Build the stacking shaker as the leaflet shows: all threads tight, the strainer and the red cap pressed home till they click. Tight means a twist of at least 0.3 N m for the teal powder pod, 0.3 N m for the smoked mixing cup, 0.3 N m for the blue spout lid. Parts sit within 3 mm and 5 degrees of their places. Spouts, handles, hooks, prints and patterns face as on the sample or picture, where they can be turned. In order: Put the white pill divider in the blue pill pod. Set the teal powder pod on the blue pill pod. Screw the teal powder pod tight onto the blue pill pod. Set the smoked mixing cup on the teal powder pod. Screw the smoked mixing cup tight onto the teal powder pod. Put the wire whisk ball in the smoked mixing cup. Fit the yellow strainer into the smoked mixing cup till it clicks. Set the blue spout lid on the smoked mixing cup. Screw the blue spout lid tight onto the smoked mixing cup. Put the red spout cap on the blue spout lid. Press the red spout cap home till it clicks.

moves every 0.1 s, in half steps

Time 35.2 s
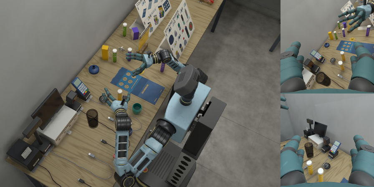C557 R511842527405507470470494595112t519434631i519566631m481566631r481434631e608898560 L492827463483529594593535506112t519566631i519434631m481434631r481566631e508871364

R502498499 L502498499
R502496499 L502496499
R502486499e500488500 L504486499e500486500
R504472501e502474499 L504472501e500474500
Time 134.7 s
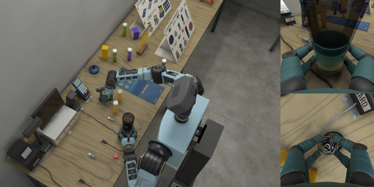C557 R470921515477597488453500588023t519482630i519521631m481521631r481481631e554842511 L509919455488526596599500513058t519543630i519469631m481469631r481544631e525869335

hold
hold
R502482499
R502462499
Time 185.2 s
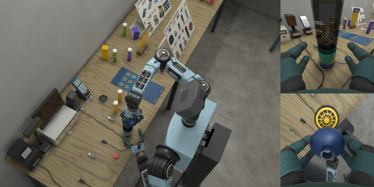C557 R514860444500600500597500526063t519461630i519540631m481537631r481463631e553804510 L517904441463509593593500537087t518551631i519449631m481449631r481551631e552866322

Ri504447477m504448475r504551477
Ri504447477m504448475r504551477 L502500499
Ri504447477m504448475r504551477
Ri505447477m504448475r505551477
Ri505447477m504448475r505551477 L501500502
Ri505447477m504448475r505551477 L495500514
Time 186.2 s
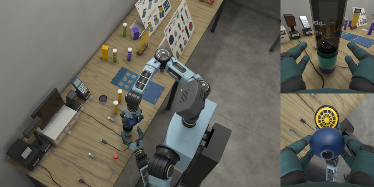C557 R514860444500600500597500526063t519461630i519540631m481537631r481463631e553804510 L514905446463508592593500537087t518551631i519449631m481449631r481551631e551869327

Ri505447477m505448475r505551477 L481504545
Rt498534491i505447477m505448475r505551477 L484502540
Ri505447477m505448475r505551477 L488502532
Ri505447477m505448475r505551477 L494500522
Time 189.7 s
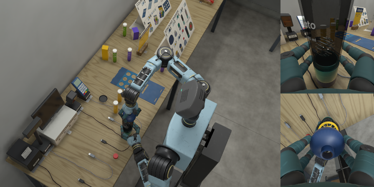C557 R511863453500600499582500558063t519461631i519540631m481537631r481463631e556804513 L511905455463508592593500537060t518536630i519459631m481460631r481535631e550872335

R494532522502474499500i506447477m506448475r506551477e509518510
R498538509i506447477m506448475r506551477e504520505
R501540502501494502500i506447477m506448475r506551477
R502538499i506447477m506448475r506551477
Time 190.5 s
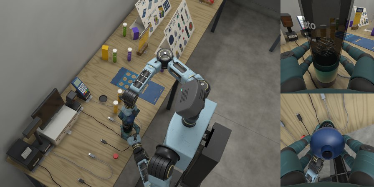C557 R510872455500600500576500565063t519461631i519539631m481537631r481463631e557809514 L511905455463508592593500537060t518536630i519459631m481460631r481535631e550872335

Ri506447476m506448475r506551476
Ri506447476m506448475r506551476
Ri506447476m506448475r506551476
R502502499t499535491i506447476m506448475r506551476
Ri506448477m506448475r506551477
R502504499501520502500i506448477m506448475r506551477
R502506499501550502500i506447477m506448475r506551477
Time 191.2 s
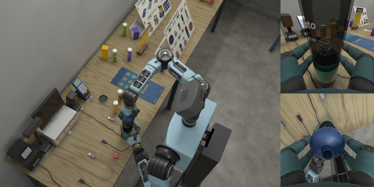C557 R510872455500600500579500561063t519461631i519539631m481537631r481463631e557809514 L511905455463508592593500537060t518536630i519459631m481460631r481535631e550872335

R502506499500586500500i506447477m506448475r506551477
R502506499500614500500i506447476m506448475r506551476
R502504499500634500500i506447476m506448475r506551476
R502504499500642500500i506447476m506448475r506551476
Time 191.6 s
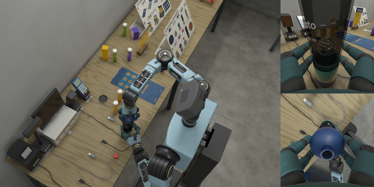C557 R510872455500600500600500505063t519461631i519539631m481537631r481463631e557811514 L511905455463508592593500537060t518536630i519459631m481460631r481535631e549872335

R502506499500646500500i506448477m506448475r506551477
R504506499500646500500i506448477m506448475r506551477
R504506499500646500500i506448476m506448475r506551476
R504506499500646500500i506448476m506448475r506551476
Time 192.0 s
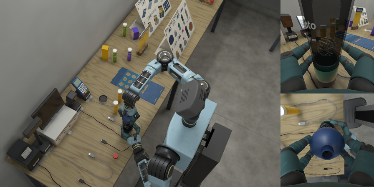C557 R510873455499600500574501432063t519461631i519539631m481537631r481462631e558813514 L511905454463508592593500537060t518536630i519459631m481460631r481535631e549872335

R504506499499646498500i506448477m506448475r506551477
R504506499499646498500i506448477m506448475r506551476
R506506498499646498500i506448477m506448475r506551476
R506506498499646498500i506448477m506449476r506551477
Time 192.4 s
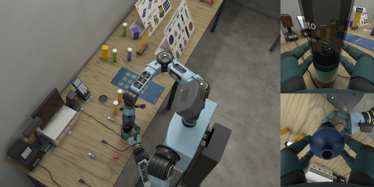C557 R510873455499600500503500400063t519461631i519539631m481537631r481462631e558815514 L511905454463508592593500537060t518536630i519459631m481460631r481535631e549872335

R506508498499646498500i506448477m506449476r506551477
R504508499498646499500i506448477m506449476r506551477
R503508497498646499500i506448477m506449475r506551476
R503506497498644499500i506448477m506449475r506551476
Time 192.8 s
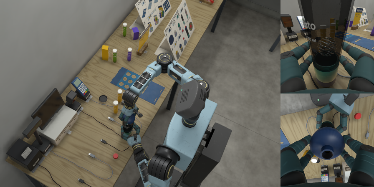C557 R510873455499600500430500428063t519461631i519539631m481537631r481462631e558818514 L511905454463508592593500537060t518536630i519459631m481460631r481535631e549872335

R505506496498644499500i507448477m506449476r506551477
R503508497498646499500i507448477m506449476r506551477
R503508497498646499500i507448477m506449476r507551477
R503508497498646499500i507448477m506449476r507551477
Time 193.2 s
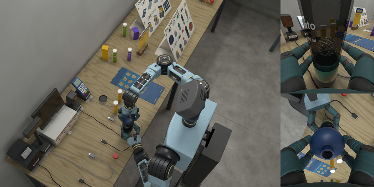C557 R510873455499600501400499499063t519461631i519539631m481537631r481463631e559821514 L511905454463508592593500537060t518536630i519459631m481460631r481535631e549872334

R503506497498646501500i507448477m506449476r507551477
R503506497498646501500i507448477m506449476r507551477
R503506497498646501500i507448477m506449476r507551477
R503506495498646501500i507448477m506449476r507551477
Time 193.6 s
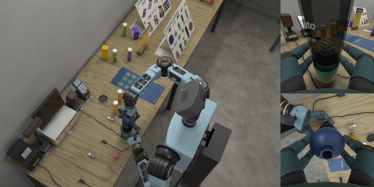C557 R510873455499600501430499571063t519461631i519539631m481537631r481463631e559825513 L511905454463508592593500537060t518536630i519459631m481460631r481535631e549872335

R503506495498646501500i507448477m506449476r507551477
R501506496498644501500i507448477m506449475r507551476
R501506496498634501500i507448477m506449475r507551476
R501506496498618501500i507448477m506449475r507551476
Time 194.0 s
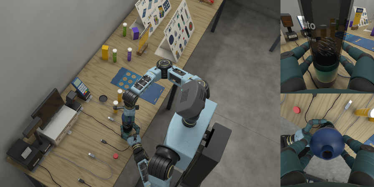C557 R510873455500600501499499600063t519461631i519539631m481537631r481463631e560829512 L511905454463508592593499537060t518536630i519459631m481460631r481535631e549872335

R501506498498586501500i507448477m506448476r507551477
R501504498i507448477m506448476r507551477
Ri507448477m506448476r507551477
Ri507448477m506448475r507551476
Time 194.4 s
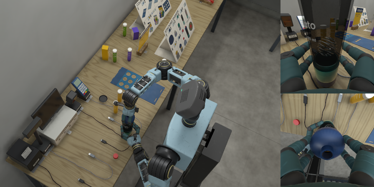C557 R510873455500600500527500596063t519461631i519539631m481537631r481463631e560831511 L511905454463508592593500537060t518536630i519459631m481460631r481535631e549872335

Ri507448477m507448475r507551476
Ri507448477m507448476r507551477
R502500499500500500500t499523496i503463489m503463488r503536489
R501500498t500506500i501491499m501491499r501509499
Rt500498500i500501500m500501500r500498500
Rt500496500i500503500m500503500r500496500
R501500498498494501500t500494500i500505500m500507500r500493500
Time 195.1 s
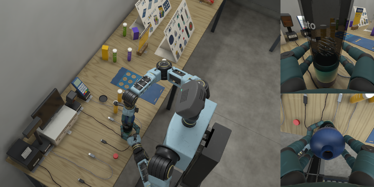C557 R510873455500600501528499596069t519458631i519543631m481540631r481460631e560831511 L511905454463508592593500537060t518536630i519459631m481460631r481535631e549872335

R502500499498468501500t500493500i500506500m500508500r500491500
R502498499498438501500t500496500i500506500r500494500
R502498499501406502500t500499500i500501500m500503500r500497500
R502498499501384502500m500500501
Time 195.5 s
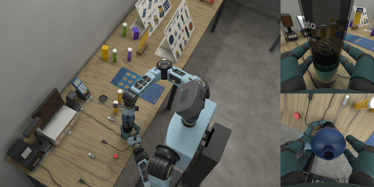C557 R510873455500600500502500600080t519452631i519548631m481547631r481453631e560830511 L511905455463508592593500537060t518536630i519459631m481460631r481535631e550872335

R502498499500370500500m500499500
R502498499500366500500e495476505
R502500499500364500500
R502500499500364500500
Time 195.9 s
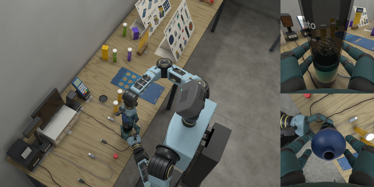C557 R510873455500600500435500576078t519453631i519547631m481546631r481453631e559827512 L511905455463508592593500537060t518536630i519459631m481460631r481535631e550872335

R502500499500364500500
R501498498500364500500
R501498498500364500500
R502498499500364500500e497478505
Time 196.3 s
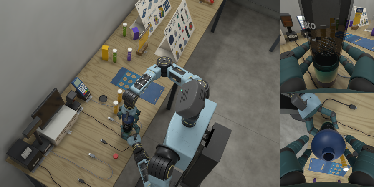C557 R510873455500600500401500511078t519453631i519547631m481546631r481453631e559825513 L511905455463508592593500537060t518536630i519459631m481460631r481535631e550872335

R502500499500364500500
R502500499500368500500
R502500499500382500500
R502498499500404500500
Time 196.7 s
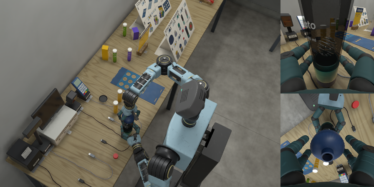C557 R510873455500600500418500442078t519453631i519547631m481546631r481453631e559822513 L511905455463508592593500537060t518536630i519459631m481460631r481535631e550872335

R502498499500438500500
hold
hold
hold
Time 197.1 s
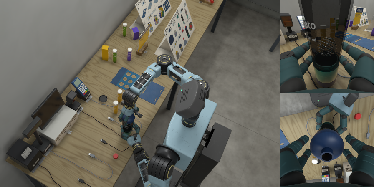C557 R510873455500600500437500422078t519453631i519547631m481546631r481453631e559821514 L511905455463508592593500537060t518536630i519459631m481460631r481535631e550872335

hold
R501500498500500500500t500504500i500497500m500497500r500503500
Rt500506500i500494500m500494500r500505500
Rt500506500r500505500
Rt500506500i500494500m500494500r500505500
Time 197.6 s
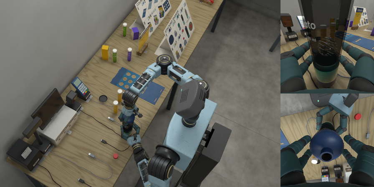C557 R510873455500600500437500422069t519458631i519543631m481542631r481456631e559821514 L511905455463508592593500537060t518536630i519459631m481460631r481535631e550872335

Rt500506500i500494500m500494500r500501500
Rt500501500i500494500m500499500
R502504499i500495500
R502506499t500511499i500485499m500484499r500516499
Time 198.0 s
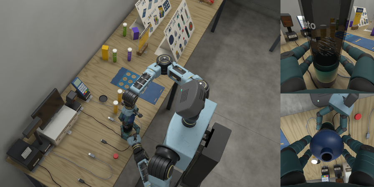C557 R510873455500600500437500422063t519459631i519539631m481541631r481457631e559821513 L511905455463508592593500537060t518536630i519459631m481460631r481535631e550872335

R504510499t500526495i500466491m500463491r500538492
R504512499t500537489i500450479m500448479r500554480
R502512499t500537488i500448477m500447477r500554478
R502510499t499536489m500447477
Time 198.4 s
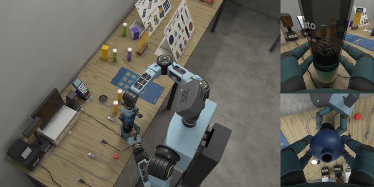C557 R510874455500600500437500422058t520463630i519537631m481539631r481460631e559822514 L511905454463508592593500537060t518536630i519459631m481460631r481535631e549872335

R502508499
R502508499500520500500
R502508499500546500500
R502508499500580500500 Li499555476m499554477r499451477
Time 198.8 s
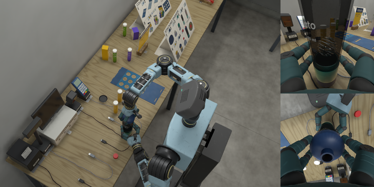C557 R510874455499600500428499431058t519463630i519537631m481539631r481460631e559822514 L511905454463508592593500537060t518536630i519459631m481460631r481535631e549872335

R502506499499608498500
R502508499499626498500
R502508499499634498500
R504506499500638500500
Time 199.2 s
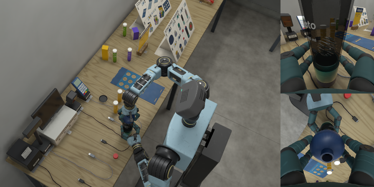C557 R510874455500600500400500491058t519463630i519537631m481539631r481460631e559825513 L511905455463508592593500537060t518536630i519459631m481460631r481535631e550872335

R504506499500638500500
R504508499499638498500
R504508499499638498500 L500498500500500500500
R504506499499628498500
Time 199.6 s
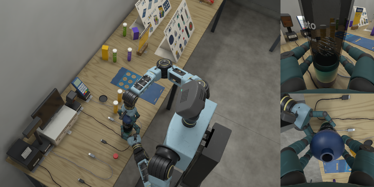C557 R510874455499600500421499561058t519463630i519537631m481539631r481460631e560828512 L511905454463508592593500537060t518536630i519460631m481460631r481535631e550872335

R506506498499614498500
R506506498499586498500
R506506498499562498500 L500500500t501465489i499554477m499553477r499450477
R504506499498542499500 Li499554477m499553477r499450477
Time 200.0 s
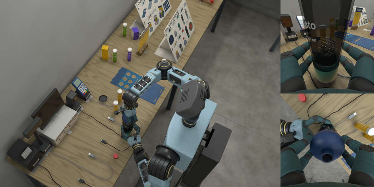C557 R510874455499600501457499590058t519463630i519537631m481539631r481461631e560831511 L511905454463508593593500537060t518536630i519460631m481460631r481535631e549872335

R503506497498534499500 Li499554476m499553476r499450476
R503506497498526499500 Li499554476m499553476r499450476
R505506496499520498500 Li499554476m499553476r499450476
R506506498499516498500 Li499554476m499553476r499450476
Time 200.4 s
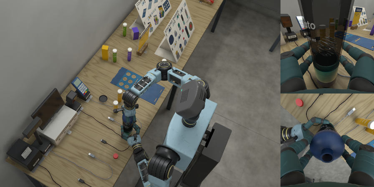C557 R510874455499600501469499595058t519463630i519537631m481539631r481461631e560832511 L511905454464508593593501536060t519536630i519459631m481460631r481535631e549872334

R504506499498514499500 Li499554476m499553476r499450476
R504506499498512499500 Li499554476m499553476r499450476
R504506499498512499500 Li499554476m499553476r499450476
R503506497498512499500 Li499554476m499553476r499450476
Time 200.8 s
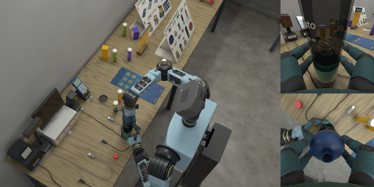C557 R510874455499600501474499597058t519463630i519537631m481539631r481461631e560832511 L511905454464508593593501536060t519536630i519460631m481460631r481535631e549872334

R503506497498512499500 Li499554476m499553476r499450476
R502500499500500500500 L502500499500500500500i499554476m499553476r499450476
hold
hold
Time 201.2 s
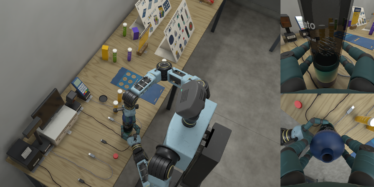C557 R510874455499600501474499596058t519463630i519537631m481539631r481460631e560832510 L511905454465508593594501535060t519536630i519459631m481460631r481535631e547872334

Li499554477m499553477r499450477
hold
Rt499534490i501450478m501449479r501550480 Lt500467490i499552479m499551479r499452479
Rt500517497i500474494m500473495r500526495 Lt500483497i499528495m499527495r499475494
Rt500499500i500501500m500501500r500499500 Lt500501500i500499500m500499500r500501500
Rt500498500i500502500m500502500r500498500 Lt500502500i500498500m500498500r500502500
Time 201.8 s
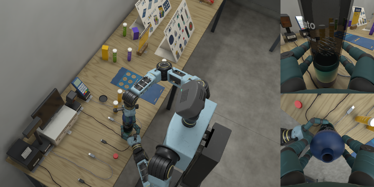C557 R510874455499600501474499597062t519462630i519539631m481542631r481459631e560832511 L512905454465508593593501536064t519538630i519457631m481459631r481537631e548872334

Rt500496500i500504500m500503500r500496500 Lt500504500i500496500m500496500r500504500
Rt500488500i500511500m500510500r500489500 Lt500512500i500489500m500489500r500513500
Rt499482500i500517500m500516500r500484500 Lt500516500i500486500m500486500r500517500
Rt499488501i500512500m500510500r500490500 Lt500510501i500493500m500493500r500512500
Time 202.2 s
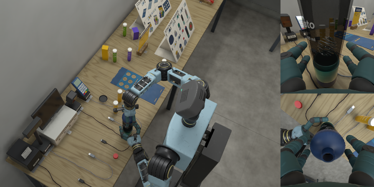C557 R510874455499600501475499597089t519447630i519552631m481553631r481447631e560832511 L512906454464508593593501536088t519551631i519447631m481448631r481550631e549872334

R501498498t500496501i500505500m500504500r500496500 Li500499500r500505500
Li500502500
Rt500501500
hold
L501498498
R502488499e497488503 L506498490
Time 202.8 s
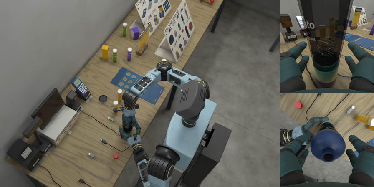C557 R510874455499600501475499597092t519446631i519554631m481555631r481445631e560832510 L512905454464508593593501536089t519552631i519447631m481448631r481552631e549872334

R502472499e491470506 L510496477
R502448506e490444515 L517494456
R503426512e494426522 L526492435
R505420542 L524482419494500500500
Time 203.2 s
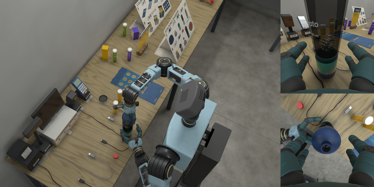C557 R510866456499600501475499597092t519446631i519554631m481555631r481445631e559826512 L514905447464509593593501536089t519552631i519447631m481448631r481552631e550870329

R508424583 L517466410484502496500
R518440621 L496464408469504492500
R534452642 L472478410451508488500
R559466641 L452504414436510484500
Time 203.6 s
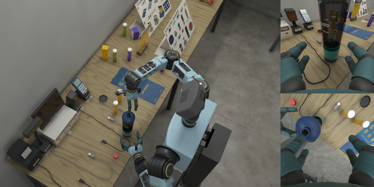C557 R513856474499600500475500597092t519446631i519554631m481555631r481445631e568818521 L513901433467527591594502533089t519552631i519447631m481448631r481552631e556862317

R585478630 L437530413424512481500e529488494
R606488616 L432540419420514478500
R617496603 L427536431417514477500
R602500586 L430522449420512478500
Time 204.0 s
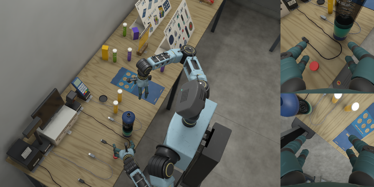C557 R528854493498600500475499597092t519446631i519554631m481555631r481445631e591816529 L503907421480565573597504523089t519552631i519447631m481448631r481552631e557861316

R571502570 L432506464422512480500
R538502548 L443496480435508482500
R516500527 L455490487451506486500
L471492493469504492500
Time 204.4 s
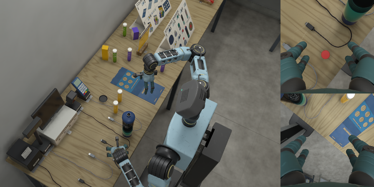C557 R535854501499600500475499597092t519446631i519554631m481555631r481445631e604814530 L494908417490587548598501517089t519552631i519447631m481448631r481552631e542868326

hold
L497496497493502498500
hold
hold
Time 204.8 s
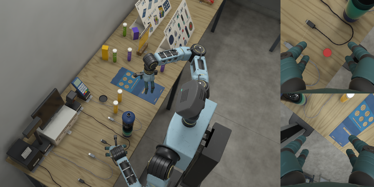C557 R535854501499600501475499597092t519446631i519554631m481555631r481445631e605813530 L493907417492590544599501516089t519552631i519447631m481448631r481552631e538869328

R499500498
hold
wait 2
R501500496
hold
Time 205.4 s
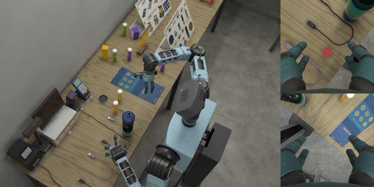C557 R535854501499600501475499597092t519446631i519554631m481555631r481445631e604814530 L493907417492590544599501516089t519552631i519447631m481448631r481552631e537869328

L501500498
hold
hold
L502508499t500494500i500507500m500506500r500493500
L502518499t500489500i500512500m500511500r500488500
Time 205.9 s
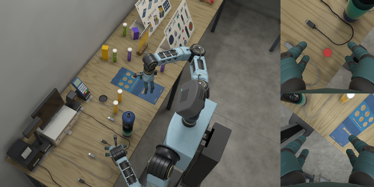C557 R535854501499600501475499597092t519446631i519554631m481555631r481445631e604814530 L493907417492590544599501516086t519551631i519449631m481449631r481551631e538869328

L501534502t500489500i500512500m500511500r500488500
L501546502t500489500i500511500m500511500r500488500
L499552504t500489500i500512500m500511500r500488500
L501552504t500489500i500511500m500511500r500489500
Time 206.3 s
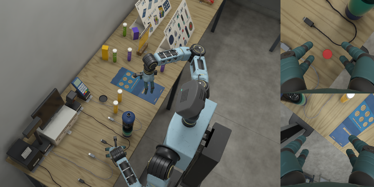C557 R535854501499600501475499597092t519446631i519554631m481555631r481445631e604814530 L493914417492590543599501516057t519536632i519463631m481462631r481536631e539870329

L501548504t500496499i500507499m500506499r500493499
L501542504t500484496i500524494m500524494r500476494
L501536502t500495499i500507499m500508499r500493499
L501530502t500486496i500521494m500521494r500480494
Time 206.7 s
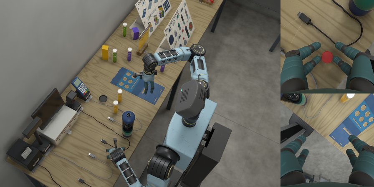C557 R535854501499600501475499597092t519446631i519554631m481555631r481445631e604814530 L493921418492590543599501516026t519523629i519480629m481479629r481519629e539870330

Lt500506501i500491502m500492502r500510502
Lt500507502m500490502r500512503
Lm500489503r500514504
Lr500507501
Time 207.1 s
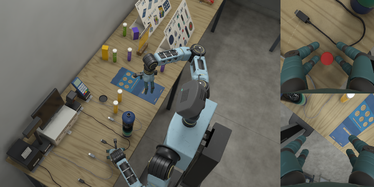C557 R535854501499600501475499597092t519446631i519554631m481555631r481445631e604814530 L493924419492590543599501516038t519528631i519474630m481472631r481529631e540871331

L499500498m500499500r500501500
hold
Lt500488500i500511500m500513499r500488500
Lm500512500r500488500
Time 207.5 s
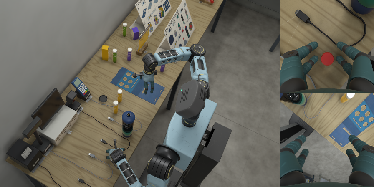C557 R535854501499600501475499597092t519446631i519554631m481555631r481445631e604814530 L493924419492590544599501516036t519526631i519474631m481473631r481528631e540871331

Lt500489500i500511500m500512500r500488500
Li500505500m500499500r500499500
Lt500499500i500501500m500503499r500496499
Lt500497498i500504498m500509497r500491497
Lt500495498i500507497m500513496r500488496
